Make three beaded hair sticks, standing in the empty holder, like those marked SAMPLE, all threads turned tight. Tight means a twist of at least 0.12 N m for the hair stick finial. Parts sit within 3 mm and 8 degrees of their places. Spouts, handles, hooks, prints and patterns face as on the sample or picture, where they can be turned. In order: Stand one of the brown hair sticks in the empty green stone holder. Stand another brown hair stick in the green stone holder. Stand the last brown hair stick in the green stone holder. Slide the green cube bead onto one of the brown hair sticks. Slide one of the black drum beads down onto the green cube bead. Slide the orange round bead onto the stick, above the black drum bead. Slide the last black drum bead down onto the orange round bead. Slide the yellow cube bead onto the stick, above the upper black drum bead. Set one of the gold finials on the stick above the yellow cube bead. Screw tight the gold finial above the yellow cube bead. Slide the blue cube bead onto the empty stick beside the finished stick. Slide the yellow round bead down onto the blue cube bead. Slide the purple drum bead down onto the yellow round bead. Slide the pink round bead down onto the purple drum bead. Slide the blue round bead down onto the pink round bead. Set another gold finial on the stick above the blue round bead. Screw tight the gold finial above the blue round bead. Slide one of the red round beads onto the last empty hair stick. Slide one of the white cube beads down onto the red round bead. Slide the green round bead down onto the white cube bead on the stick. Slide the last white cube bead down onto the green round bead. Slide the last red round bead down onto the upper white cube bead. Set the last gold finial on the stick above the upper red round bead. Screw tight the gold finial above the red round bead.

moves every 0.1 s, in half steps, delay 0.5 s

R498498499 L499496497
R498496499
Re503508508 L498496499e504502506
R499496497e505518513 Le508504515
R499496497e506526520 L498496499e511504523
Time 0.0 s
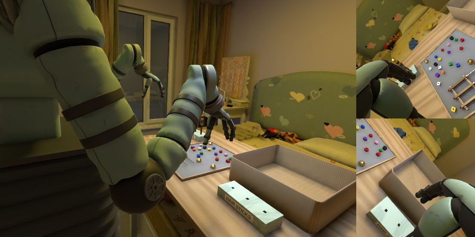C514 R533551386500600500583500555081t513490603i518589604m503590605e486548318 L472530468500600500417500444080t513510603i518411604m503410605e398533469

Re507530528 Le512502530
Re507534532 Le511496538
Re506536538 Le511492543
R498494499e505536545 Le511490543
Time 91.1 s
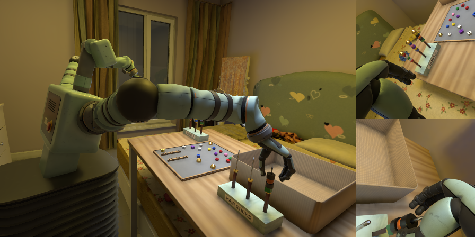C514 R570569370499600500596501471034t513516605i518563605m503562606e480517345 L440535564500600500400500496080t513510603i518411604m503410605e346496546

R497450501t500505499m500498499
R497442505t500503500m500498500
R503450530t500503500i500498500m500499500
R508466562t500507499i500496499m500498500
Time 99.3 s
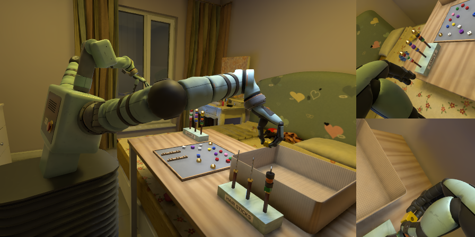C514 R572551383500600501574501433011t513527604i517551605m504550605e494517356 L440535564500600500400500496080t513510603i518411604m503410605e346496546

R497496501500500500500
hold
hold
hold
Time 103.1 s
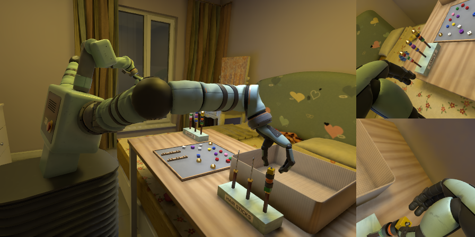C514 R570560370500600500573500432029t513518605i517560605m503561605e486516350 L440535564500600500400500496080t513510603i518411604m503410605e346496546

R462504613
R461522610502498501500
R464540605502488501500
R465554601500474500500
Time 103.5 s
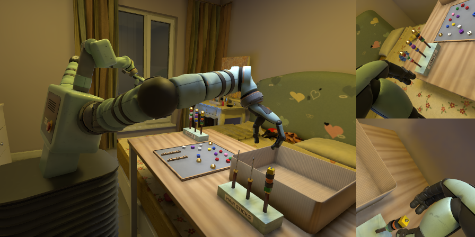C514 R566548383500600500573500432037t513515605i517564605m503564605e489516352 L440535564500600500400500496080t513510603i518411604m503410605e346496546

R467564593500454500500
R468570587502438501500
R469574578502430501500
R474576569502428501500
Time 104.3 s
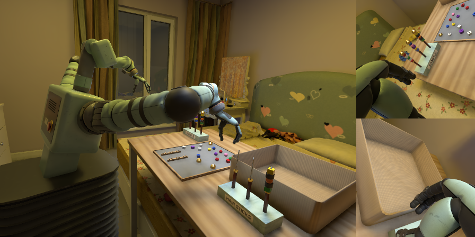C514 R552566428500600499594499465037t513515605i517564605m503564605e503521366 L440536564500600500400500496080t513510603i518411604m503410605e346496546

R488556530502474501500
R495534515
R497514505
hold
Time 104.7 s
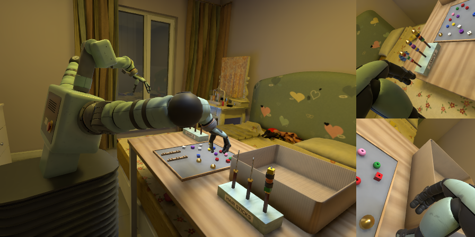C514 R547585443501600500599499517037t513515605i517564605m503564605e505525367 L440536564500600500400500496080t513510603i518411604m503410605e346496546

hold
hold
hold
R499498497
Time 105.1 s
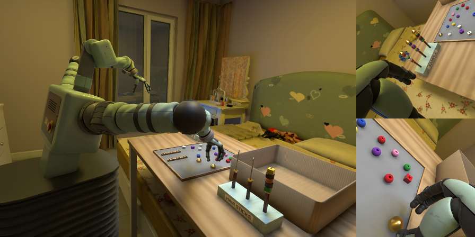C514 R545596449500600500595500532037t513515605i517564605m503564605e508530370 L440536564500600500400500496080t513510603i518411604m503410605e346496546

R501498498
hold
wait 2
R498506499
R498516499
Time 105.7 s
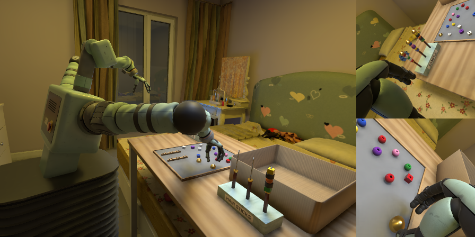C514 R545597449500600500595500532037t513515605i517564605m503564605e508531370 L440536564500600500400500496080t513510603i518411604m503410605e346496546

R498526499
R498532499t500504500i500497500m500497500
R498524499t500506500i500495500m500494500
R499512497
R498504499t500505500i500495500m500494500
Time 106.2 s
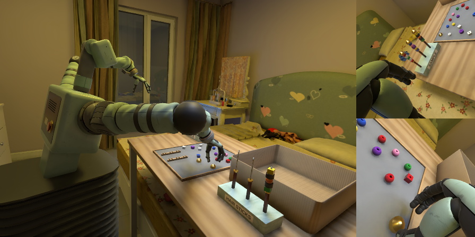C514 R546597449500600500595500532037t513515605i517564605m503564605e509531371 L440535564500600500400500496080t513510603i518411604m503410605e346496546

Rt500504500i500495500m500494500
Rt500504500i500495500m500494500
Rt500505500i500495500m500494500
R498496499t500502499i500499499m500499499
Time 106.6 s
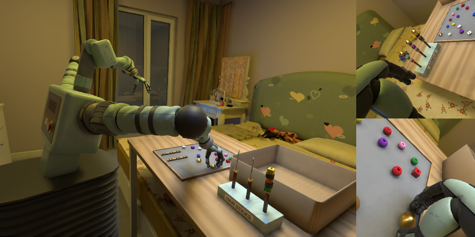C514 R546604449500600500595500532031t513518605i517562605m503561606e510534372 L440536564500600500400500496080t513510603i518411604m503410605e346496546

R498484499t500507498i500497499m500499499
R499466497t501511497i500495498m500498498
R499442497t501511497i500494498m500496498
R498422495i500493498
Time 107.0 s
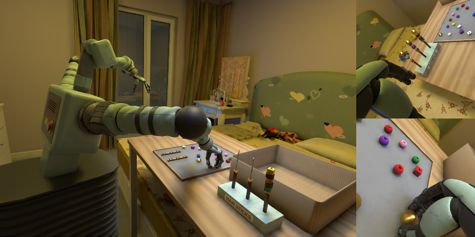C514 R546605449500600500595500532021t513522605i517556605m503555606e510534372 L440535564500600500400500496080t513510603i518411604m503410605e346496546

R501402485
R506390474
R513386459
R517390446
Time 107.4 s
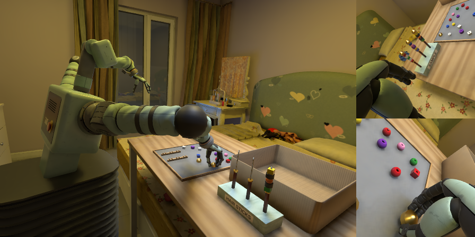C514 R546601449500600500595500532019t513523604i517556605m503554605e509533371 L440536564500600500400500496080t513510603i518411604m503410605e346496546

R518400433
R521410424
R526420413500496500500
R529432405498490499500e454486463
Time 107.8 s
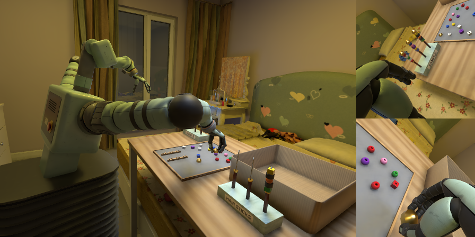C514 R546581446500600500595500532018t513523604i518555605m503554605e504525366 L440536564500600500400500496080t513510603i518411604m503410605e346496546

R531444397498482499500e458494467
R532456391499476502500
R533470387499472502500
R533482387498470499500
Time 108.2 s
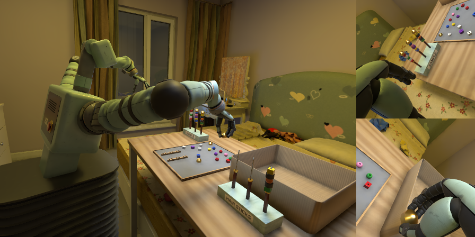C514 R551559431500600501595499532018t513523604i518555605m503554605e494517357 L440536564500600500400500496080t513510603i518411604m503410605e346496546

R534494386498472499500
R533506387498474499500
R530518399499478497500
R525524414499484497500
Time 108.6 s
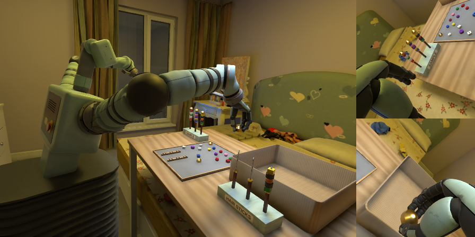C514 R558547409500600501590500544018t513523604i518555605m503554605e483514349 L440535564500600500400500496080t513510603i518411604m503410605e346496546

R515522441496492498500
R506516468
R502506487
hold
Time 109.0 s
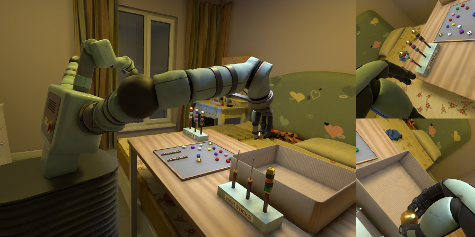C514 R565546384499600501578500562018t513523604i518555605m503554605e480516346 L440535564500600500400500496080t513510603i518411604m503410605e346496546

R497498501500500500500
hold
hold
hold
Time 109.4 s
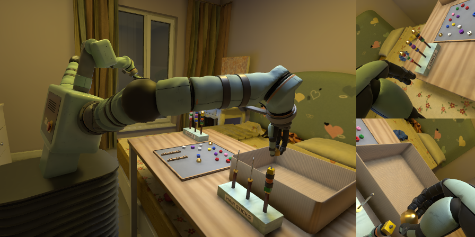C514 R570552370500600500574500568018t513523604i518555605m503554605e482517347 L440535564500600500400500496080t513510603i518411604m503410605e346496546

hold
R495494502
hold
hold
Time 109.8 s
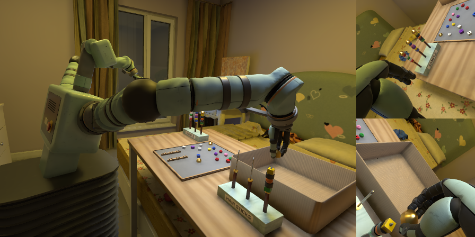C514 R570552369500600500574500568018t513523604i518555605m503554605e482517347 L440535564500600500400500496080t513510603i518411604m503410605e346496546

hold
R493506501
R490516502e498508495
R493522501
R496524500
R496520500
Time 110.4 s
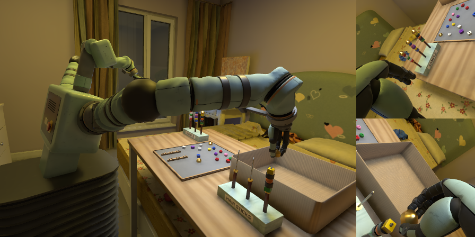C514 R570552370500600500574500568018t513523604i518555605m503554605e482517347 L440535564500600500400500496080t513510603i518411604m503410605e346496546

R496516500
R496512500
R497508501t500510497m501496499
hold
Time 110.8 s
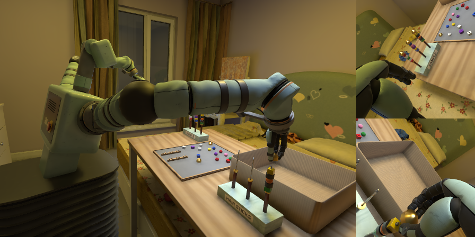C514 R569556370500600500574500568018t513523604i518555605m503554605e481518346 L440536564500600500400500496080t513510603i518411604m503410605e346496546

R498496499500506500500
R498498499499546502500
R498498499499588502500
R498496499498606499500
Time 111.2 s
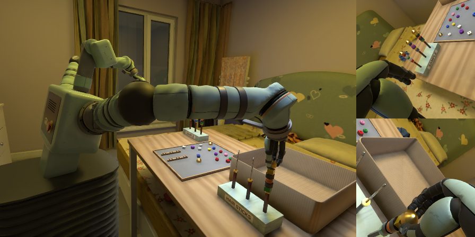C514 R569561370500600500574500568018t513523604i518555605m503554605e480519345 L440535564500600500400500496080t513510603i518411604m503410605e346496546

R500496500499610497500e498458519
R501498503501610498500
R502498501501610498500
R501496498498610499500
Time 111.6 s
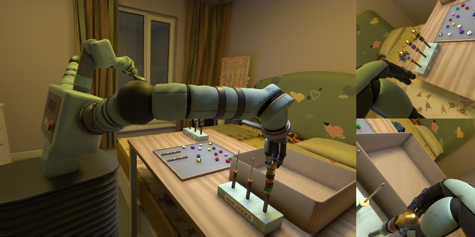C514 R569561370499600500583501556019t512523604i518555605m504554605e479517345 L440535564500600500400500496080t513510603i518411604m503410605e346496546

R500496500498610499500
R498496499498612499500
R498496499498604499500t502508498i499495499m500497499
R498496499497562501500t501503500i500498500m500499500
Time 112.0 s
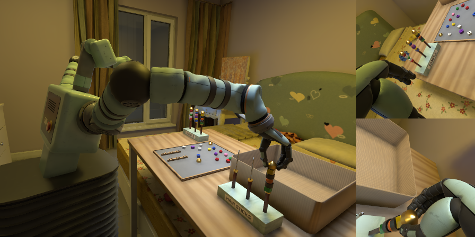C514 R569561370499600500597501478019t512523604i518555605m504554605e477508348 L440535564500600500400500496080t513510603i518411604m503410605e346496546

R496496500497520501500t500499500i500501500m500501500
R494496499498504499500t500499500i500501500
Rt500498500i500502500m500502500
Rt500498500i500502500m500503500
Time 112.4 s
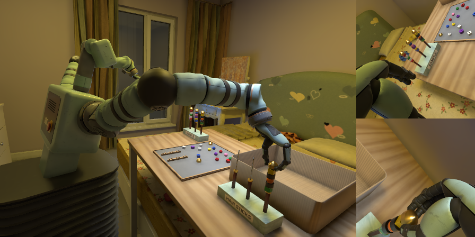C514 R570561370500600501548501412019t512523604i518555605m504554605e491513356 L440536564500600500400500496080t513510603i518411604m503410605e346496546

Rt500497500i500504500m500504500
Ri500503500m500504500
Rm500503500
hold
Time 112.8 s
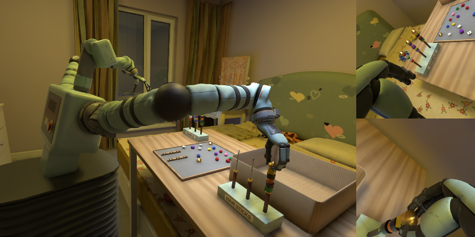C514 R570561370500600500522500403022t512522604i518556605m504555606e497519359 L440535564500600500400500496080t513510603i518411604m503410605e346496546

Rt501499500
hold
hold
R498496499500456500500
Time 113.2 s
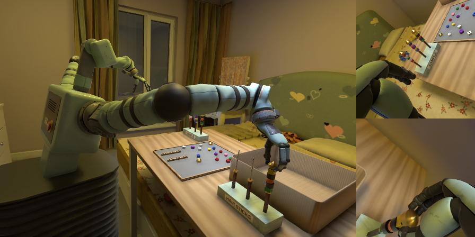C514 R570561370500600500522500403028t512519604i518560605m504559606e497519359 L440536564500600500400500496080t513510603i518411604m503410605e346496546

R498496499502412501500e440446467
R495494497502398501500
R495494497503396499500
R498496499501394498500
R500496500501394498500e459504470
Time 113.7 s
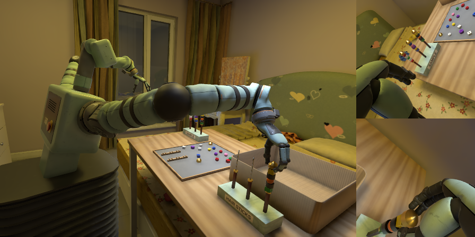C514 R570561370500600500527500404030t513518604i518560605m504561606e497519359 L440536564500600500400500496080t513510603i518411604m503410605e346496546

R498496499503396499500
R499496497502396501500
R499494497503394499500
R497494501503402499500t500502500i500498500m500496499
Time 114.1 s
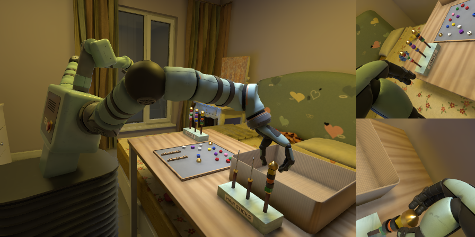C514 R569561370499600500586501450030t513518604i518561605m504561606e483508352 L440535564500600500400500496080t513510603i518411604m503410605e346496546

R497494501501438498500t500504500i500496500m500494499
Rt500504500i500496500m500495500
Rt500504500i500495500m500496500
Rt500504500i500495500m500496500
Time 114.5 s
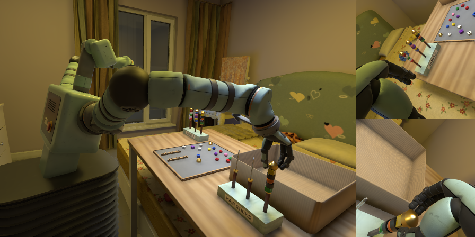C514 R570561370499600500596501526030t513518604i518561605m504561606e476511346 L440535564500600500400500496080t513510603i518411604m503410605e346496546

Rt500501500i500499500m499500500
Rt500505499i499498499m500499499
Rt501509498i499496498m500499499
R497496501501506498500t501510497i499494498m500497499
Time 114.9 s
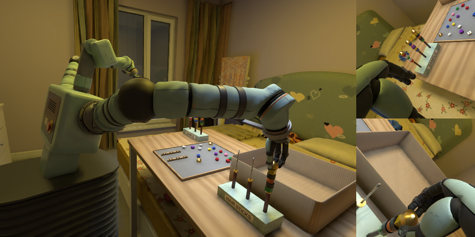C514 R570561370500600500580500560023t513521604i518557605m504556605e480517346 L441536564500600500400500496080t513510603i518411604m503410605e346496546

R498498499500544500500t501510497i500493498m500496499
R496498498497584501500e478468500
R496496500498600499500t501509498
R497496501501604498500
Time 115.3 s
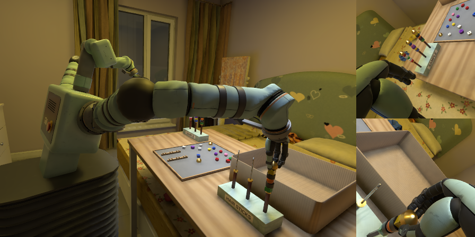C514 R570561370500600500580500560020t513522604i518556605m503554605e480517346 L440535564500600500400500496080t513510603i518411604m503410605e346496546

R500496500500604500500
R501496498500606500500
R499496497499606497500
R496496498498606499500
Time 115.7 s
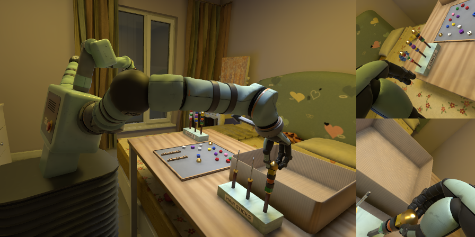C514 R570561369499600500598501521019t512523604i518555605m503554605e477513345 L440535564500600500400500496080t513510603i518411604m503410605e346496546

R496496498500606500500
R496496498498598499500t502508498i500495499m500498499
R496496498497558501500t501503500i500498500m500499500
R496498498499520502500t500499500i500501500m500501500
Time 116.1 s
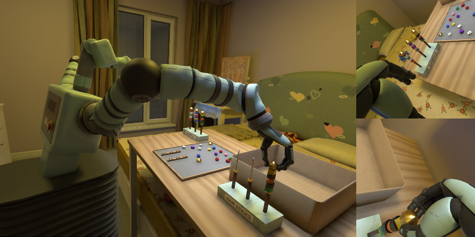C514 R570561370499600501583501445019t512523604i518555605m503553605e480507351 L440536564500600500400500496080t513510603i518411604m503410605e346496546

Rt500499500i500501500m500501500
Rt500498500i500502500m500502500
Rt500498500i500503500m500503500
Rt500497500i500504500m500504500
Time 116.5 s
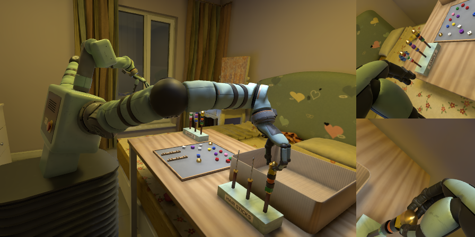C514 R570561369500600500526500403019t512523604i518555605m503554605e495517358 L441536564500600500400500496080t513510603i518411604m503410605e346496546

Ri500502500m500505500
Rt501498500i500501500
Ri499501500
hold
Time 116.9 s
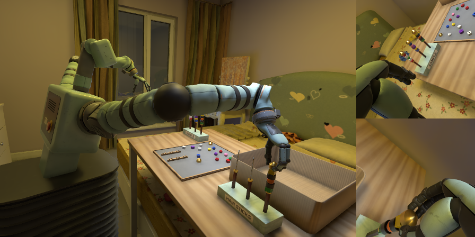C514 R570561369500600500522500402023t512521604i518557605m503555605e497519359 L440535564500600500400500496080t513510603i518411604m503410605e346496546

hold
hold
hold
R496496498501456498500
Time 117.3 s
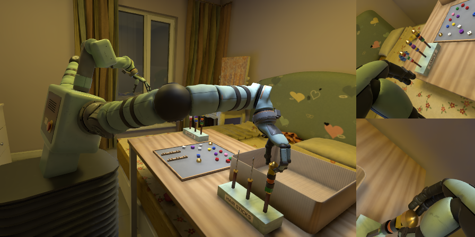C514 R570561369500600500522500402030t512518604i518560605m503561605e497519359 L440535564500600500400500496080t513510603i518411604m503410605e346496546

R498496499501412498500e437438470
R496492500500396500500
R496494500500394500500
R498494499501394498500
R498496499503396499500
R498496499502396501500e475524468
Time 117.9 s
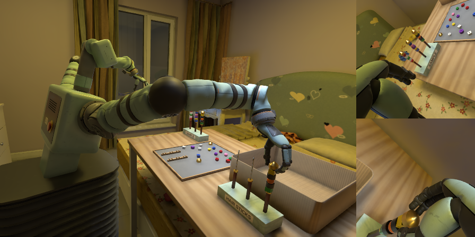C514 R570562369500600500543500410030t513518604i517561605m503561605e494516358 L441536564500600500400500496080t513510603i518411604m503410605e346496546

R498496499500394500500
R498496499501394498500
R498496499501404498500t500503500i500498500m500497500
R498494504501440498500t500505500i500495500m500495500
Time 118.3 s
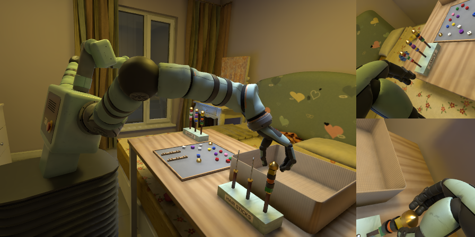C514 R570561370500600500595500468030t513518604i517561605m503561605e480506351 L440535564500600500400500496080t513510603i518411604m503410605e346496546

R496494503501478498500
Rt500504500i500495500m500495500
Rt500504500i500495500m500495500
Rt500502500i500499500m501500500
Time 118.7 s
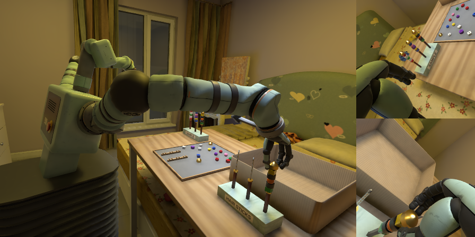C514 R570561369500600500590500544030t513518604i517561605m503561605e477513346 L440535564500600500400500496080t513510603i518411604m503410605e346496546

Rt501506498i500497499m500500499
Rt501510497i500495498m500499499
R497496501500506500500
R498496499499544502500t501509498i500493498m500496499
